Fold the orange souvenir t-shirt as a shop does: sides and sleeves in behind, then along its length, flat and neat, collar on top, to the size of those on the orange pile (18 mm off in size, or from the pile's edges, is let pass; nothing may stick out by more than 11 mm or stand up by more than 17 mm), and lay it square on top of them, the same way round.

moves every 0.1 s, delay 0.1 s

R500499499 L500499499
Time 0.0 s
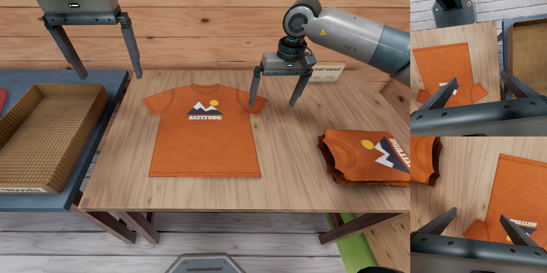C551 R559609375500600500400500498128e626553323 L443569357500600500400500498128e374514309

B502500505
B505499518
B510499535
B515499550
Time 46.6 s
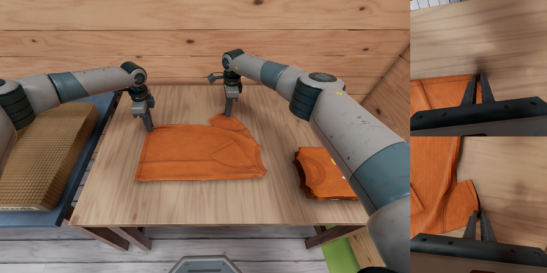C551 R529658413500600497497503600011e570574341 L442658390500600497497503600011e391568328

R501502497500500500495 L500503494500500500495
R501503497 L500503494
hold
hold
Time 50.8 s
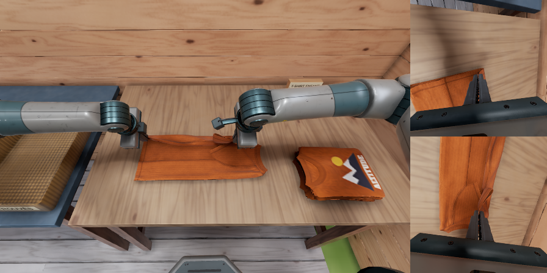C551 R531637355499592539497461592003e616568328 L442649369499589546497454589003e367567309

R500517484504500501500 L501505494505500500500
R500517487504500500500 L500505495505500500500
R501517488504500500500 L500505495504500500500
R501517490504500500500 L500505496504500500500
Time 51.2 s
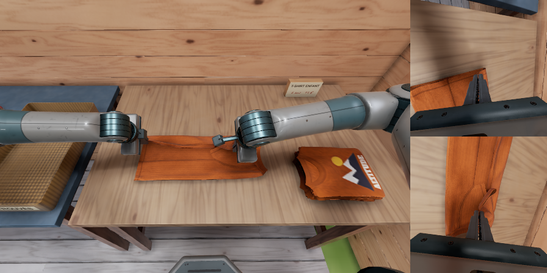C551 R530643350499590544497456590003e615574327 L442651367499586551498449586003e366570307

R501517490503500500500 L501505497504500500500
R500516491503500500500 L501505497504500500500
R500515493503500500500 L501505497503500500500
R500515494 L500505497503500500500
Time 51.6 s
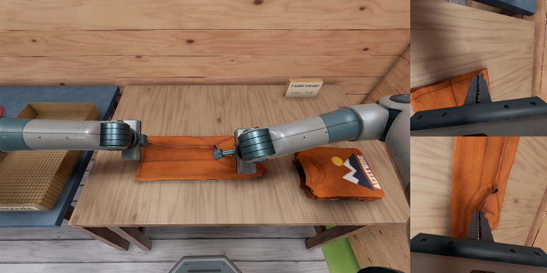C551 R530649347499588548497452588003e615580326 L442654367499584555497445584003e366573306

R501514495502500500500 L500504497503500500500
R501509496502500500500 L500503498
hold
hold
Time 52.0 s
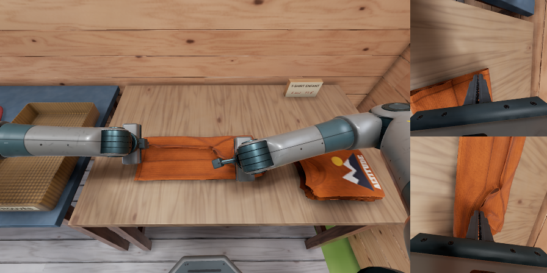C551 R531654346499587550497450587003e614583324 L442655366499582557497443582003e365574306

hold
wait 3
R500499498 L501499497
R500499497 L501499495
R500500496 L501499493
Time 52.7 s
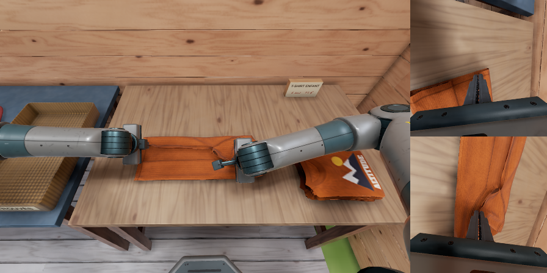C551 R531654345499587550497450587003e614583324 L443655366499582557497443582003e365575305

R500500495 L500499493
R500499495 L500499493
R501499496 L500499493
hold
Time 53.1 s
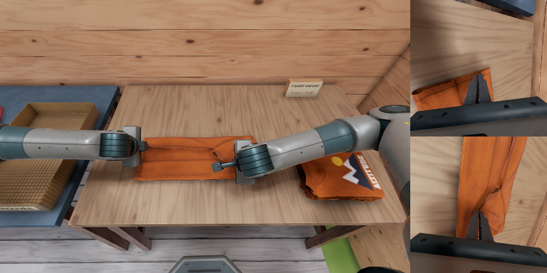C551 R531654344499587550497450587003e614584324 L442655363499582557497443582003e365575305

R501499498500500500511 L501499497500500501511
R500498498 L501498498
R500496497500500500514 L501496497500500500515
R500495495499500500500 L500495495499500500500
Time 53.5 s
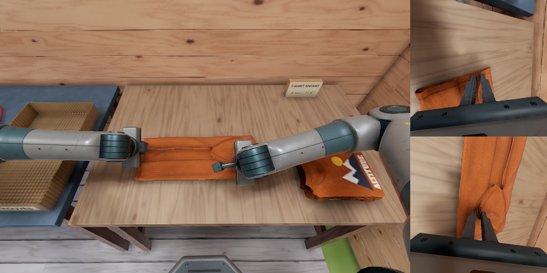C551 R531654344499587550497450587028e614584324 L443655363498582557498443582027e365575305

R500494493498500500512 L500495493498500500513e499493502
R500493492497500500500 L500493492497500500500
R501493491495500500504e501490503 L500493491495500500504
R501490491494500500500 L500490491493500500500
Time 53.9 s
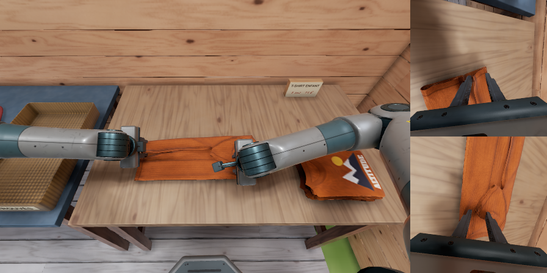C551 R531651341499588547497453588044e614582325 L443653360499584554498446584044e364572305

R501486492492500500500 L501486492492500500500
R501480493489500500500 L501480493489500500500
R501474494486500499500 L501473495486500499500
R500467498484500499500 L500467499484500499500
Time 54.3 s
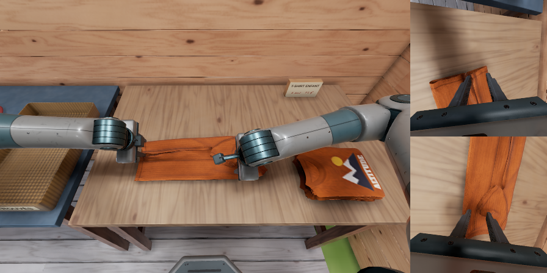C551 R531645339499594535497465594044e615575327 L443647358499590543498457590044e364565307

R500464502483500499500 L500464502484500499500
R500464505483500500500 L500464504483500500500
R500468506483500500500 L501467505483500500500
R500478503488500500500 L502478503487500500500
